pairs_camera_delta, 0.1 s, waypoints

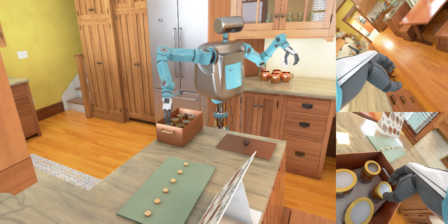R 4 49 1555, 5 93 36, -19 36 -91, 34, tips 16 22 125, 23 72 125, 7 71 125. L 1004 -398 2047, 5 93 36, -74 -20 64, 44, tips 15 -18 124, 24 -76 125, 6 -76 126. Base. Camera 735, -5 -93 -36

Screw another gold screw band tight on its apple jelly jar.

R: position x=-1 y=+1 z=+1 rotation rx=-0.5 ry=-10.8 rz=-4.5 grip=-1 thumb thumb_x=+0 thumb_y=+0 thumb_z=+0 index index_x=+0 index_y=+0 index_z=+0 middle middle_x=+0 middle_y=+0 middle_z=+0 | L: position x=+0 y=+0 z=+0 rotation rx=+0.0 ry=+0.1 rz=+0.0 grip=+1 thumb thumb_x=+0 thumb_y=+0 thumb_z=+0 index index_x=+0 index_y=+0 index_z=+0 | base forward=+1 left=+1 turn_left=+0.0
